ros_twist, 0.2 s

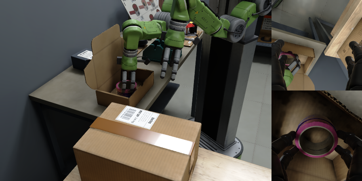R 535 -25 52, 13 -8 -99, 49 87 0, 79, tips 19 -48 147, 18 47 147, -18 47 147, -18 -48 148. L 479 187 202, 26 0 -97, 62 77 17, 126, tips 18 74 147, 18 -74 147, -18 -74 147, -18 74 147. Base. Camera 1034 827 665, -45 -70 -55, -82 56 -5

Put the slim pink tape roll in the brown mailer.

right_twist: {linear: {x: 0.000, y: 0.000, z: 0.000}, angular: {x: 0.00, y: 0.00, z: 0.00}}
right_gripper: {position: 0.080}
right_thumb: {thumb_x: 0.001, thumb_y: -0.023, thumb_z: -0.002}
right_index: {index_x: 0.000, index_y: 0.033, index_z: 0.000}
right_middle: {middle_x: 0.000, middle_y: 0.035, middle_z: 0.000}
right_ring: {ring_x: 0.000, ring_y: -0.036, ring_z: -0.002}
left_twist: {linear: {x: 0.000, y: 0.000, z: 0.000}, angular: {x: 0.00, y: 0.00, z: 0.00}}
left_gripper: {position: 0.126}
left_thumb: {thumb_x: 0.000, thumb_y: 0.000, thumb_z: 0.000}
left_index: {index_x: 0.000, index_y: 0.000, index_z: 0.000}
left_middle: {middle_x: 0.000, middle_y: 0.000, middle_z: 0.000}
left_ring: {ring_x: 0.000, ring_y: 0.000, ring_z: 0.000}
cmd_vel: {linear: {x: 0.000, y: 0.000}, angular: {z: 0.00}}
